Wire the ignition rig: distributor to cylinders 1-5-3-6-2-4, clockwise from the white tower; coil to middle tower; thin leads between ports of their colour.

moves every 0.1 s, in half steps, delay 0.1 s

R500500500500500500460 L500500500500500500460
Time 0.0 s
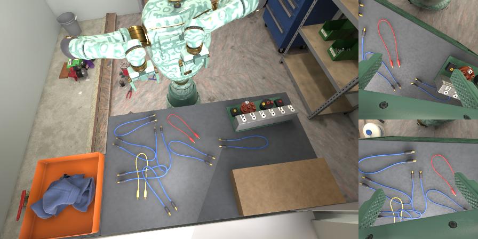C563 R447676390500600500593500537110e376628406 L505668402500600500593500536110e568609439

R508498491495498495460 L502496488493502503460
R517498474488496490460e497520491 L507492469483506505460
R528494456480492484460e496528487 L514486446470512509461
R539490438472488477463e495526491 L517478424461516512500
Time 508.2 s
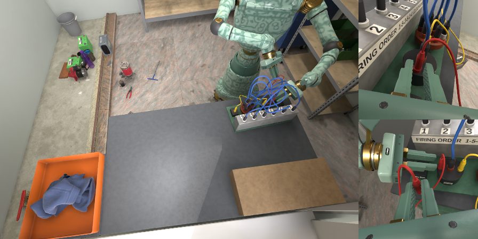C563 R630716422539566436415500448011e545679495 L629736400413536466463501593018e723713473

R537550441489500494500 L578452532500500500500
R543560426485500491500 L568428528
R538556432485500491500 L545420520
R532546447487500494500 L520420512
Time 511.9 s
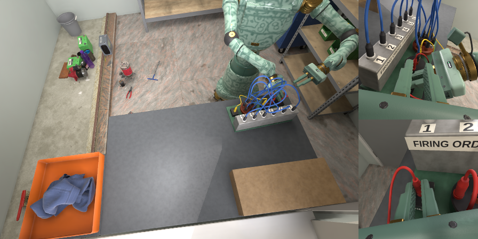C563 R642740400545554428415500447011e569701493 L647711407413535465463501593018e743700481

R501498496498502500500
R501496496
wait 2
R500500500500500500500
hold
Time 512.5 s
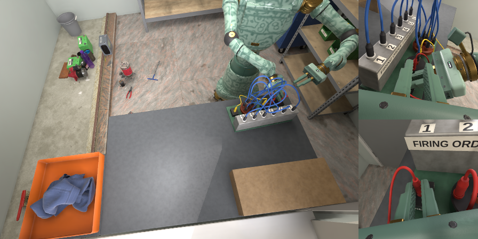C563 R642740400544554428415500448011e569701493 L647711407413535465463501593018e743700481

hold
hold
R500500500500500500510
R500500500500500500507
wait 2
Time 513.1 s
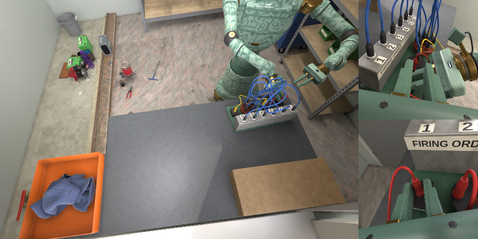C563 R642740400544554428415500448018e569701493 L647711407413535465463501593018e743700481

R497496508498500500500 L502500502
R486488522 L507500507
R473474536498500500500 L512496512500498500500
R468448545498502500500 L516490515500494500500
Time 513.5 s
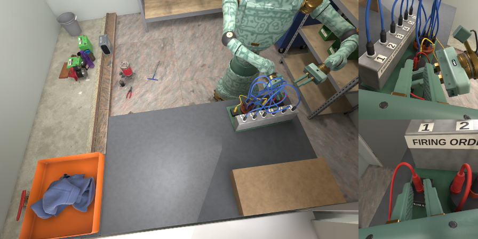C563 R640739403544553428415500448018e565701494 L648712408413535465463501593018e743700481

R470424546 L518482515500492500500
R477402537500502498500 L516474515500490500500
R483388526500504498500e462430495 L512462512502490500500
R489384516502504500500 L509452508502490502500
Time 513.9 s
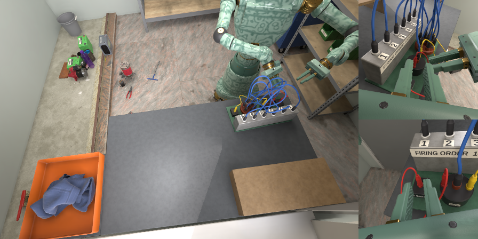C563 R634721412543552426414500449018e551695495 L651707411416536459457501590018e748697485

R494390511 L507446505500492502500
R499404506 L503448505500494500500
R498424502500502500500 L502454502
R500444500 L500466500
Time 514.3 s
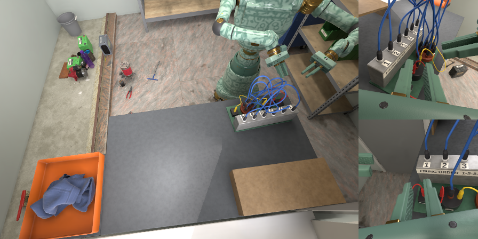C563 R632697414541553426413500451018e548677494 L653695412418535455452500588018e750691485

R500464500 L500478500
L500488502
R500496502
hold
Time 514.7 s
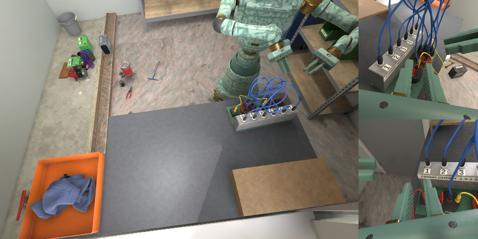C563 R632693414541553426413500451018e549675494 L653692412418536455452500588018e750690485

hold
R508494522504496503540 L488486512500500498540
R515490543506494503540 L476474522503500494540
R513488545506494503540 L473474526503500492538
R510490536506496503516 L478478521503500494500
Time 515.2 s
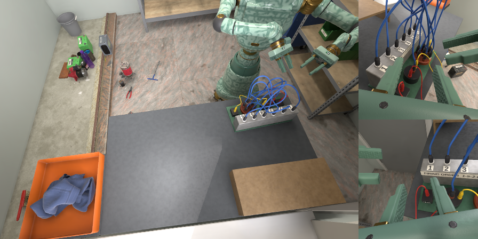C563 R634692419542555428414500449054e548673494 L650689414419538455452500588058e749689483

R507496519 L488488510
R503498507502498500500 L497496504
hold
hold
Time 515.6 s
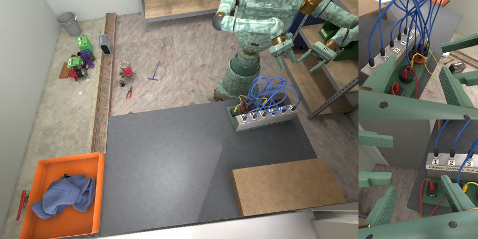C563 R635691424543558431415500447070e547671495 L647687417420540456452500587070e748688482

hold
hold
hold
hold
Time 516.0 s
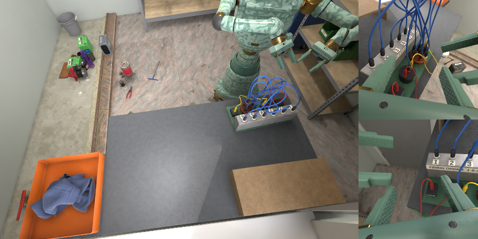C563 R635691424543558431415500447070e547671495 L647687417420540456452500587070e748688482

hold
hold
hold
hold
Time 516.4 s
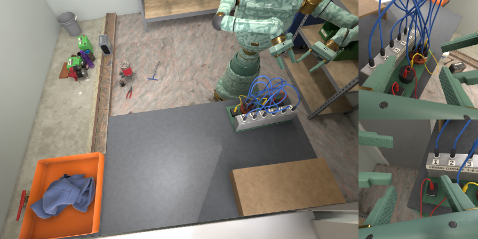C563 R635691424543558431415500447070e547671495 L647687417420540456452500587070e748688482

done
